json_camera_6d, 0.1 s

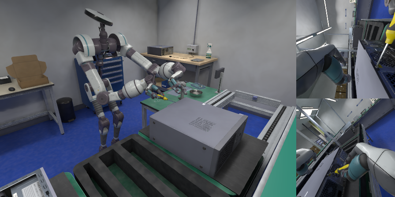R 83 -15 1206, 66 51 -55, -74 32 -59, 7, tips 23 38 153, 25 75 155, 9 56 79. L 209 -41 1024, 39 76 -52, 76 6 65, 24, tips 21 -27 153, 22 -89 155, 9 -54 93. Base. Camera 1496, -1 -91 -41
{"right": {"position": [0.083, -0.015, 1.206], "rotation": [0.130, -0.796, -0.591, -0.737, 0.321, -0.595], "gripper": 0.007, "thumb": [0.023, 0.038, 0.153], "index": [0.025, 0.075, 0.155], "middle": [0.009, 0.056, 0.079]}, "left": {"position": [0.209, -0.041, 1.024], "rotation": [-0.521, 0.653, 0.549, 0.757, 0.056, 0.651], "gripper": 0.024, "thumb": [0.021, -0.027, 0.153], "index": [0.022, -0.089, 0.155], "middle": [0.009, -0.054, 0.093]}, "base": [0.000, 0.000, 0.000]}

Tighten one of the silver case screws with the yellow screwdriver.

{"right": {"position": [0.085, -0.014, 1.204], "rotation": [-0.174, -0.533, -0.828, -0.642, 0.699, -0.314], "gripper": 0.000, "thumb": [0.027, 0.060, 0.146], "index": [0.028, 0.054, 0.147], "middle": [0.009, 0.056, 0.079]}, "left": {"position": [0.209, -0.040, 1.024], "rotation": [-0.524, 0.651, 0.549, 0.756, 0.057, 0.653], "gripper": 0.024, "thumb": [0.021, -0.028, 0.153], "index": [0.022, -0.089, 0.155], "middle": [0.009, -0.054, 0.093]}, "base": [0.000, 0.000, 0.000]}
